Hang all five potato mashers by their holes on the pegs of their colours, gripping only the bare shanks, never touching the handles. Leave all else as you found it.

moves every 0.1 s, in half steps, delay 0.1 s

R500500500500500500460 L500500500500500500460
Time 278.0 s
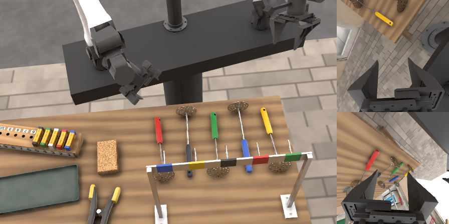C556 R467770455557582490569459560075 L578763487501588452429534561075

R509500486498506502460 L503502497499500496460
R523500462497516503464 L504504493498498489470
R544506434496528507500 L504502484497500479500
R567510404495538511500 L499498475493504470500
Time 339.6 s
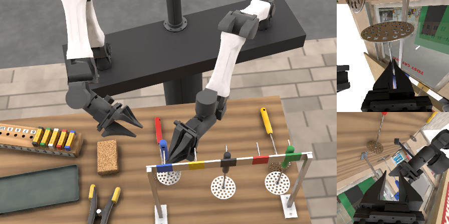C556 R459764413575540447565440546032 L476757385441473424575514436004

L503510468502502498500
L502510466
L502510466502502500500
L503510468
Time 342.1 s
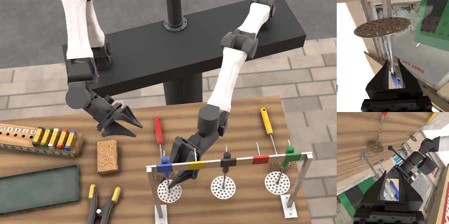C556 R459764413575540447565440546032 L477757373441469425576509436024

hold
hold
hold
hold
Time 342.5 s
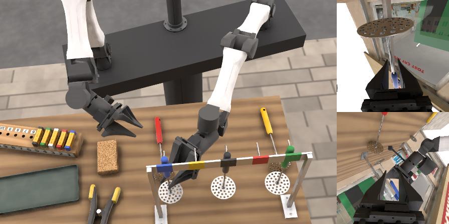C556 R459764413575540447565440546032 L477757373441469425576509436024

hold
hold
hold
R497516497506506510500 L511488507496500501500
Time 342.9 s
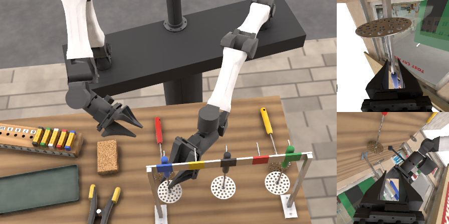C556 R459764413575540447565440546032 L477757373441469425576509436024

R503528488513512517500 L520448521488502506500
R508540481520518527500 L533438536486502507500
R514550473527524537500 L545432553488504508500
R522554466531528544500 L565410566488502509500
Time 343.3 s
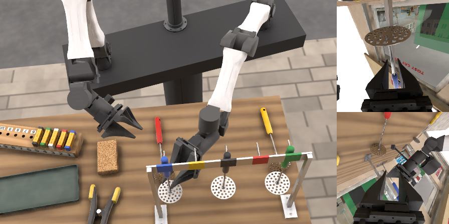C556 R460766412571545446569441542032 L478762374440472425576510436024

R522562466532530550500 L582394574490498510508
R521568472535534555500 L601390580494490509500
R518570475534534557500 L614394583498480508500
R517572477534534557500 L622400587499472504500
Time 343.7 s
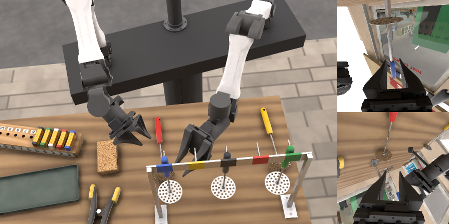C556 R465772408557562446582451530032 L488756383442474423577512437032

R517570477534534557500 L625404590497464503500
R519564478531530554500 L626406594495460505500
R521558480527528551500 L627408599492456508500
R522548483521520542500 L626410602491458514500
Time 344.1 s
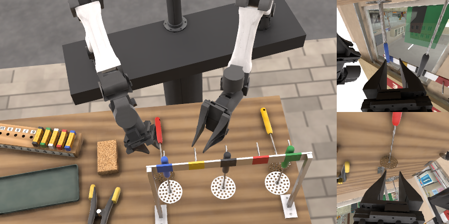C556 R471779404537578449593467517032 L502748396451477416584514447032

R522536486 L624414606489460522500
R512526492 L618422605488464526500
R505516497 L607432600488468528500
L587444585
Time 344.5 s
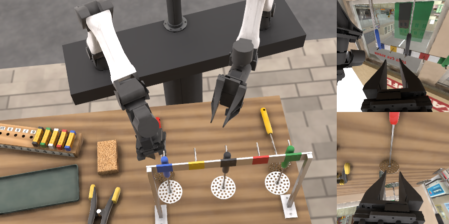C556 R474783401524585453597479510032 L516741410465474410590518460032

L567458568489482520500
L545468545
L531474527
hold
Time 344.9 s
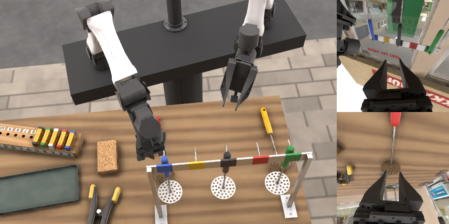C556 R474784402521586453598480508032 L524737419474470408591523467032

hold
R507520495500502500500
R510536494498502500500
R512554492
R512574491496502499500
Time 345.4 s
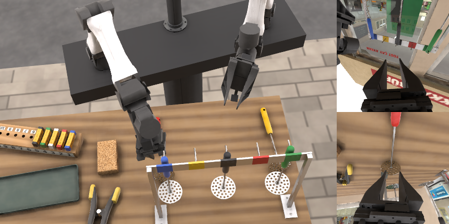C556 R474784402521586453598481508032 L525737419475470408591524467032

R511590496
R508598502
R507592504502500502500
R508578502502500500500
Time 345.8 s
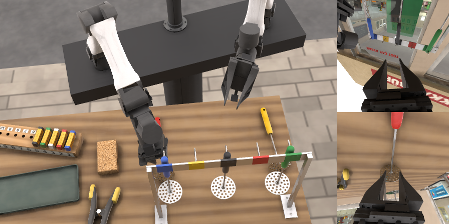C556 R475792401521585452598480508032 L525737419475470408591524467032

R510560502
R508546502502502500500
R507536506
R505530507
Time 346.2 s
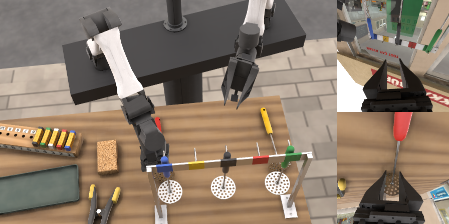C556 R475799401521586453598481509032 L525737419475470408591524467032

hold
hold
R500524510
R500524510503500503468
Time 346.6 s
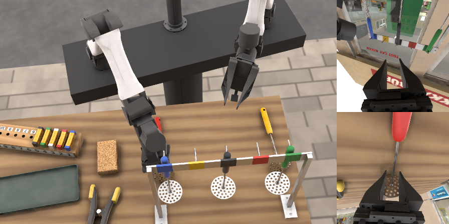C556 R476800400521585453598480508032 L525737419475470408591524467032

hold
hold
hold
hold
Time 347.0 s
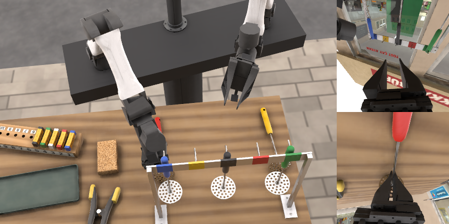C556 R476800400522585452598480509004 L525737419475470408591524467032

hold
R500486500500502500500
R500450492499502496500
R503428497502506490500
R506416501510510484500
R515420507520518476500
R523430509529524470500
R524440510537532463500
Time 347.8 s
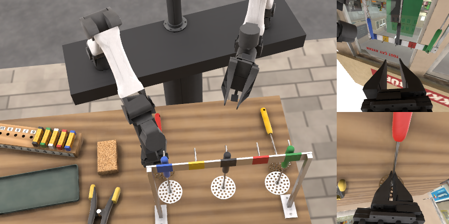C556 R475797401522587456597479506004 L525737419475470408591524467032

R526450514544536461500
R529454519550538462500
R530458521552538461500
R532462522554540463500
